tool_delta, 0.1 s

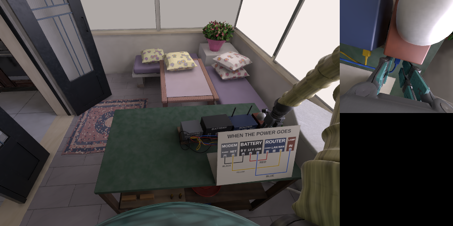R 608 784 615, 1 100 1, 99 -1 15, 26. Base. Head -12 45. Camera 851, 0 71 71, 100 0 0

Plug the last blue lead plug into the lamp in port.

R500500495500499500500 B500500500
